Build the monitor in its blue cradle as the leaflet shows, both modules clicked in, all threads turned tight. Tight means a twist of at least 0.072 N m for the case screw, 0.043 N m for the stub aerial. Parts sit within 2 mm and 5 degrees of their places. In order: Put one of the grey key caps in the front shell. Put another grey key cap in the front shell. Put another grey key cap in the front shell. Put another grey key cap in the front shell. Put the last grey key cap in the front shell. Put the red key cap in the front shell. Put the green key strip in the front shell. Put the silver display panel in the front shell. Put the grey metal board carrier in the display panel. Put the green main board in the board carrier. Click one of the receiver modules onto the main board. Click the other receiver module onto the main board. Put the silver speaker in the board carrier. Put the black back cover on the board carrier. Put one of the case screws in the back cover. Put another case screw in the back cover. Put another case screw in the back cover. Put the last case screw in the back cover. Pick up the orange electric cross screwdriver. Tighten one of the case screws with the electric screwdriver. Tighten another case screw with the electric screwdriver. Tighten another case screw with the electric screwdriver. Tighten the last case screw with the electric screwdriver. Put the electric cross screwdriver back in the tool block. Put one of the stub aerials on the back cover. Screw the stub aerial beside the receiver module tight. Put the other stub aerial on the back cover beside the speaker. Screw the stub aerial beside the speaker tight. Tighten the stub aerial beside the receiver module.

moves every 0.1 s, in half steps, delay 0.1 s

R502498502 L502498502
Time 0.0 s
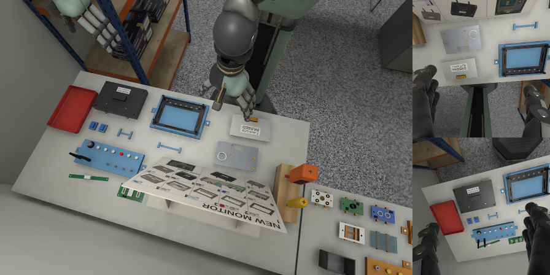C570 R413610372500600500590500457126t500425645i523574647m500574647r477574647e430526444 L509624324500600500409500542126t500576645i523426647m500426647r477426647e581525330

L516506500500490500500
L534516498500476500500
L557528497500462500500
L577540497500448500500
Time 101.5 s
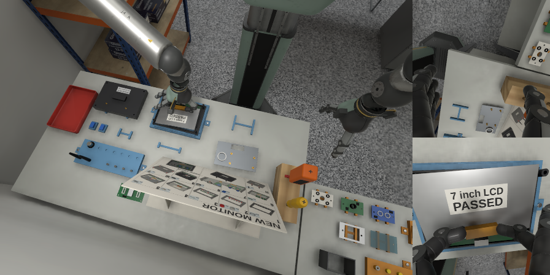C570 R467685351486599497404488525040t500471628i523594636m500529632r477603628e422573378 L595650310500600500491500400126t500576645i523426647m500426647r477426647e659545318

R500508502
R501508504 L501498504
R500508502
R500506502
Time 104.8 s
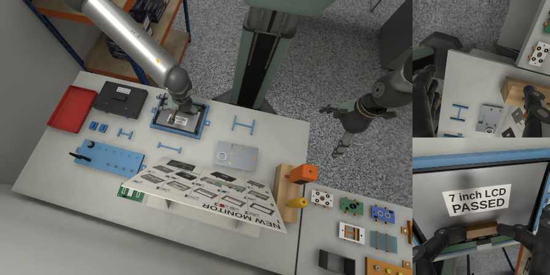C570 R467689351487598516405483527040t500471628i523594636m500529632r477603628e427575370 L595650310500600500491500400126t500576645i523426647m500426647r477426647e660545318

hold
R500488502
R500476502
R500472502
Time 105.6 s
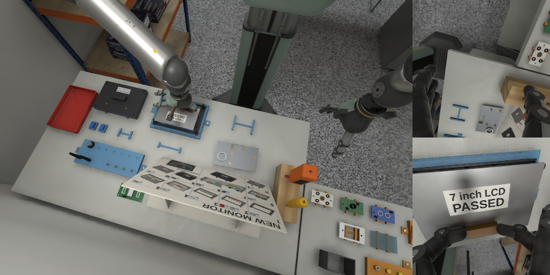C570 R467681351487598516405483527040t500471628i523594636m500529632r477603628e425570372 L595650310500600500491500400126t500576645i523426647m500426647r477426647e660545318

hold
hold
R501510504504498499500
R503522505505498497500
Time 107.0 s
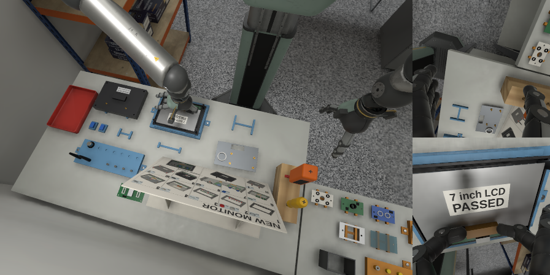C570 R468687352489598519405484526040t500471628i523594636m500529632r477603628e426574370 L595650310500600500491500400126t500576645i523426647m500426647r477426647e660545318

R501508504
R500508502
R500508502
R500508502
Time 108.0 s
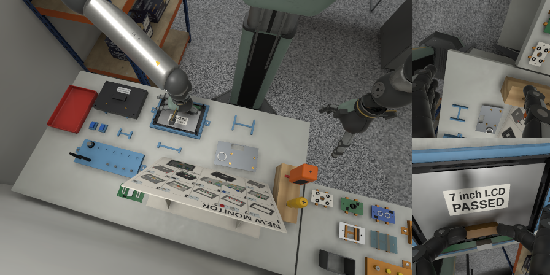C570 R468690352488597519405483526041t500470629i523595636m500529632r477603628e427576369 L595650310500600500491500400126t500576645i523426647m500426647r477426647e660545318

R500500502500500500500t500499500
Rt500498500i500499501m500501500
R498498502t500498500i500501500m500502500
Rt500495501m500506501
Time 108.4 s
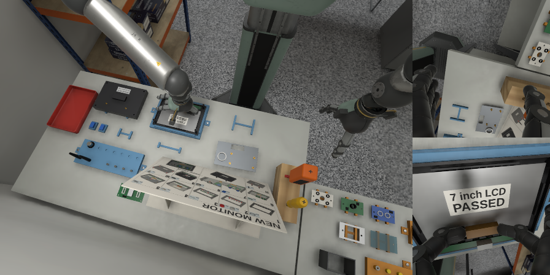C570 R468690352488597519405483526043t500469628i523595636m500530632r477603628e427576369 L595650310500600500491500400126t500576645i523426647m500426647r477426647e660545318

hold
R500496502i500502499m500503500
R500488502
R500478502t500499500i500504497m500499499
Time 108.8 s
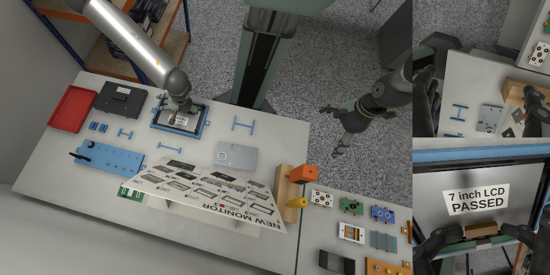C570 R467689352488597519405483526052t500465629i523594636m500535633r477603628e427575370 L595650310500600500491500400126t500576645i523426647m500426647r477426647e660545318

R500472502t500501500i500505496r500500501
R500476502t500501500i500505495m500498499
Ri500504496r500499501
Ri500503497
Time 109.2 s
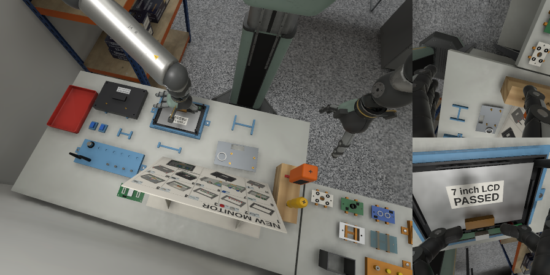C570 R467684352488597519405483526050t500465629i523599633m500533632r477604628e426573371 L595650310500600500491500400126t500576645i523426647m500426647r477426647e660545318

hold
hold
R512490489498498500500t500503499i500505496m500496499e511488483
R526482471496498499500t500502501i500504496
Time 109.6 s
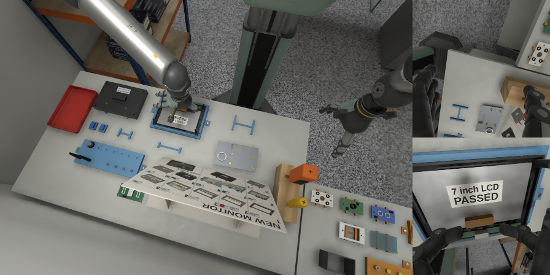C570 R468684351488598519405484525048t500466629i523599633m500532631r477602629e427572369 L595650310500600500491500400126t500576645i523426647m500426647r477426647e660545318

R544484449495496497500t500508499i500502499m500487496r500496504
R557492434495494495500t500501500i500503497m500499500r500501500
R565498424493492495500t500504498i500503497m500496499r500499500
R566498421491492496500t500499500m500504502r500501499
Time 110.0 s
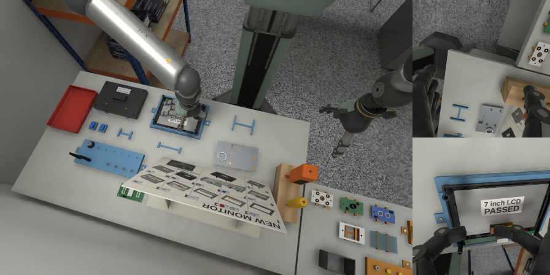C570 R480682337490599514403487522037t500470629i523601630m500526630r477601630e435571359 L595650310500600500491500400126t500576645i523426647m500426647r477426647e660545318

R566498421491494496500m500503501r500502498
R567498423490494494500r500503497
R565498426490492494500r500503497
R567498423491492496500r500504497
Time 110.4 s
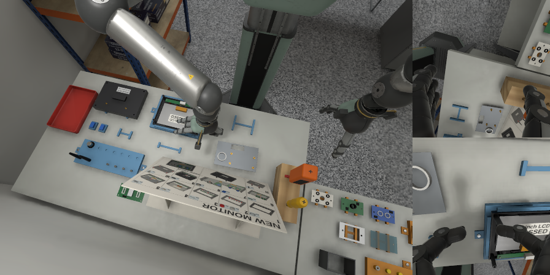C570 R496682317494600507402493517041t500470629i523602629m500528631r477600632e447573349 L595650310500600500491500400126t500576645i523426647m500426647r477426647e660545318

R563502426491494496500
R560508429491494496500r500502498
R542522450493496495500
R523532474495498497500
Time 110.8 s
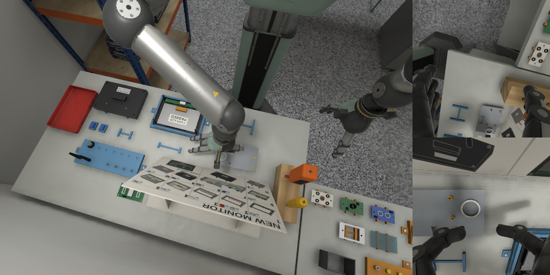C570 R507684304496600502401496513041t500469629i523602629m500528631r477603629e460576342 L596650310500600500491500400126t500576645i523426647m500426647r477426647e660545318

R506524492
hold
hold
hold
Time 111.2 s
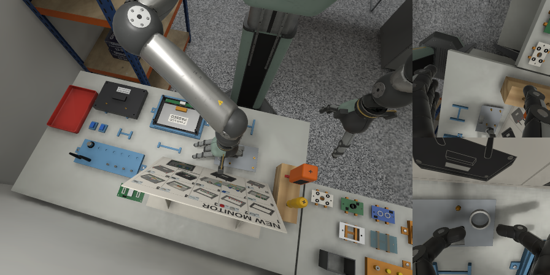C570 R508688302496600501401496513041t500469629i523602629m500528631r477603629e462578341 L595650310500600500491500400126t500576645i523426647m500426647r477426647e660545318

hold
hold
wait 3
R498512498
R497526497
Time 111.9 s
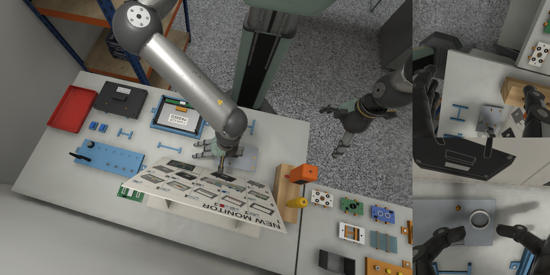C570 R508688302496600501401496513041t500469629i523602629m500528631r477603629e462579341 L595650310500600500491500400126t500576645i523426647m500426647r477426647e660545318

R500528500
R500520500
R498512502
hold
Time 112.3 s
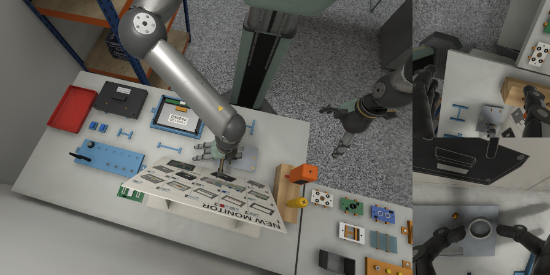C570 R508694302496600501401496513041t500469629i523602629m500528631r477603629e464582341 L595650310500600500491500400126t500576645i523426647m500426647r477426647e660545318

hold
Rt500503500m500498500
Rt500506500m500495500
hold
Rm500495500
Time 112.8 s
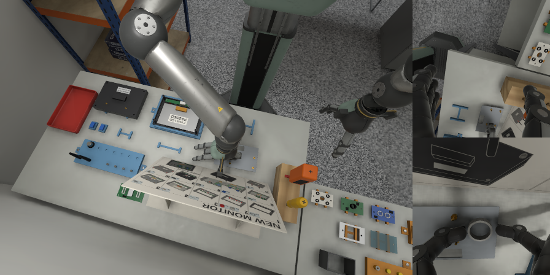C570 R508694302496600501401496513034t500473629i523602629m500525630r477603629e463582341 L595650310500600500491500400126t500576645i523426647m500426647r477426647e660545318

Rt500503500m500495500
Rt500501499m500495498
Rt500508496i500495504m500485493r500495504
Rt500514492i500494505m500476485r500494505
Rt500516491i500494505m500475484r500494505
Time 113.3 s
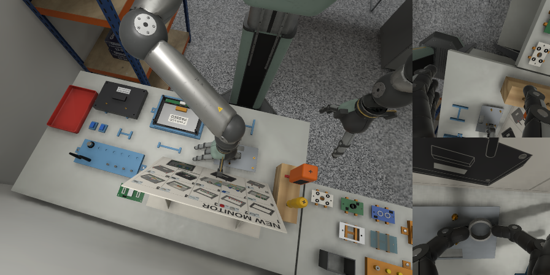C570 R508694302496600501401496513028t500475629i523599632m500521630r477599632e463582341 L595650310500600500491500400126t500576645i523426647m500426647r477426647e660545318

Rt500518491i500494505m500473484r500494505
Ri500493505r500494505
Ri500493505r500493505
Ri500493504r500493504
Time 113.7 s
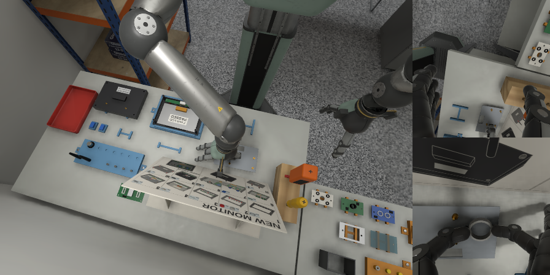C570 R508694302496600501401496513028t500475629i523591638m500521630r477592638e463582341 L595650310500600500491500400126t500576645i523426647m500426647r477426647e660545318

Rt500518490i500507495r500507494
Ri500514489r500512491
Rr500513489
hold
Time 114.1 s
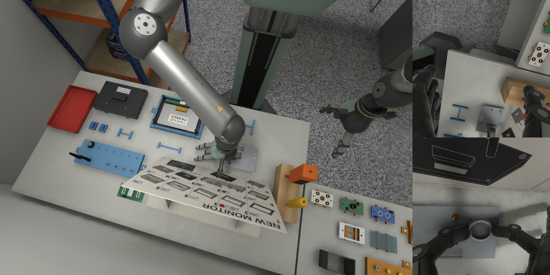C570 R508694302496600501401496513028t500475629i523602630m500521630r477601631e463582341 L595650310500600500491500400126t500576645i523426647m500426647r477426647e660545318

hold
hold
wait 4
R498492502
R498482502
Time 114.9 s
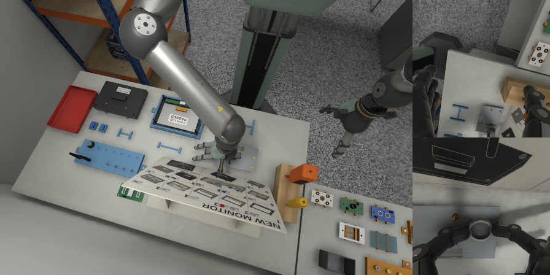C570 R508693301496600501401496513028t500475629i523603628m500521630r477602629e463581341 L595650310500600500491500400126t500576645i523426647m500426647r477426647e660545318

R500470502
R499460504
R494446508
R485438514e475456508
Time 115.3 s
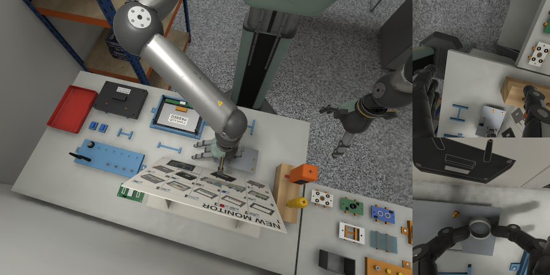C570 R508685302496600501401496513027t500475630i523603628m500520630r477602629e461576341 L595650310500600500491500400126t500576645i523426647m500426647r477426647e660545318

R456452532500502500500
R430474553
R418490564500502500500
R416494564500502500500
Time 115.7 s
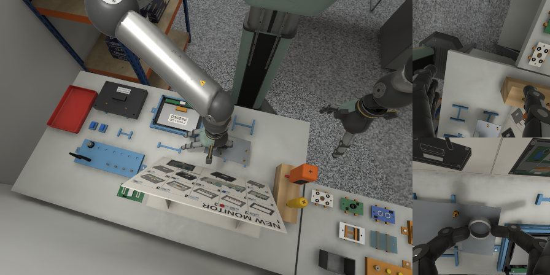C570 R495678312496600500401496514027t500475630i523603628m500520630r477602629e446570349 L595650310500600500491500400126t500576645i523426647m500426647r477426647e660545318

R416498564500502500500
R418500564500504500500
R420498563
R420498561
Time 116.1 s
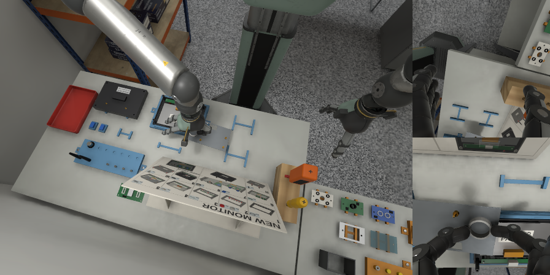C570 R477678325496600500401496516027t500475630i523603628m500520630r477602629e430569365 L595650310500600500491500400126t500576645i523426647m500426647r477426647e660545318

R418498562502502500500
R418498562500504500500e451490581
R420502561
R425506558500502500500
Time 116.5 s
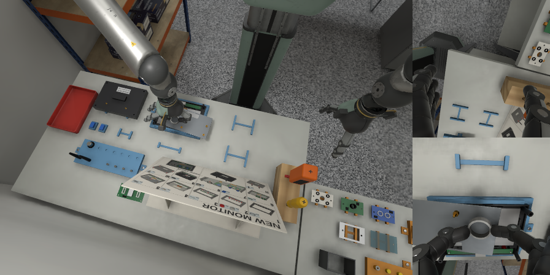C570 R458678339496600500402496518027t500475630i523603628m500520630r477602629e418567384 L595650310500600500491500400126t500576645i523426647m500426647r477426647e660545318

R444518543
R467528526
R488520511
hold
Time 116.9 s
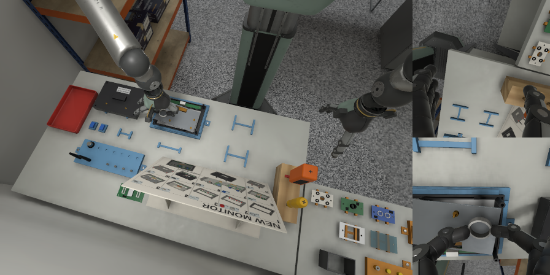C570 R450683345496600501402496519027t500475630i523603628m500520630r477602629e415569392 L595650310500600500491500400126t500576645i523426647m500426647r477426647e660545318

hold
hold
hold
hold
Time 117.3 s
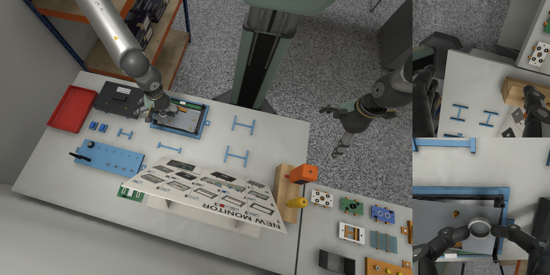C570 R450683345496600501402496519027t500475630i523603628m500520630r477602629e415569392 L595650310500600500491500400126t500576645i523426647m500426647r477426647e660545318

hold
R504498499
hold
hold
hold
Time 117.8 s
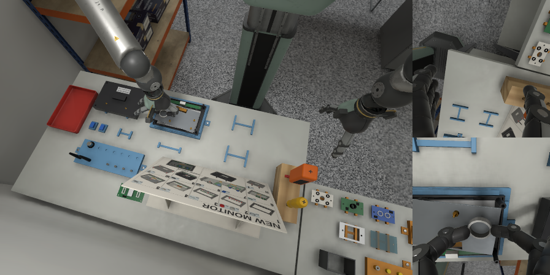C570 R450683345496600501402496519027t500475630i523603628m500520630r477602629e415569392 L595650310500600500491500400126t500576645i523426647m500426647r477426647e660545318

R498498502504498491500
R498498502510494481500
R497500503512492479500
R498506502510494481500
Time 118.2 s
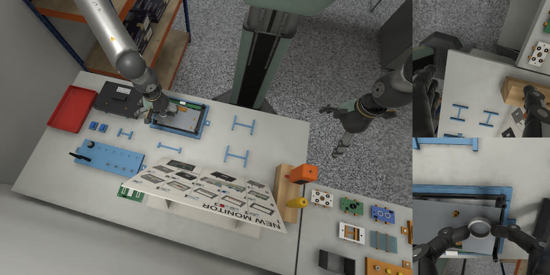C570 R450683345506600506401505515027t500475630i523603628m500520630r477602629e415569393 L595650310500600500491500400126t500576645i523426647m500426647r477426647e660545318

R498516502506496488500
R500520502
R500514502
hold
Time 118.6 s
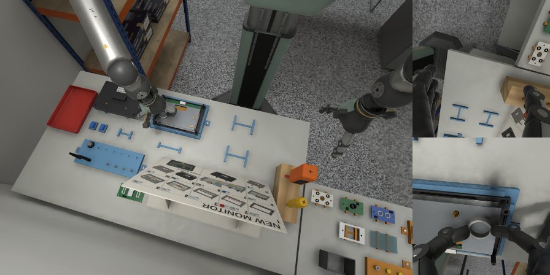C570 R450687345511599509401510514027t500475630i523603628m500520630r477602629e415571392 L595650310500600500491500400126t500576645i523426647m500426647r477426647e660545318

hold
hold
R502500502500500498500
R502504502
R502506502
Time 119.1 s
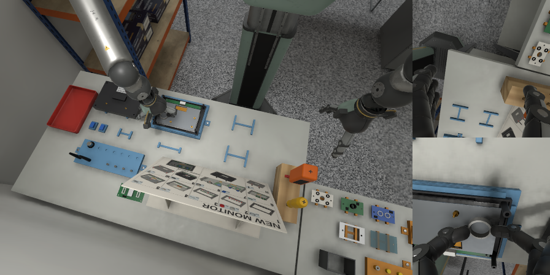C570 R450687345512599509401511514027t500475630i523603628m500520630r477602629e415571392 L595650310500600500491500400126t500576645i523426647m500426647r477426647e660545318

R502508502
R500506502
R500506502
hold
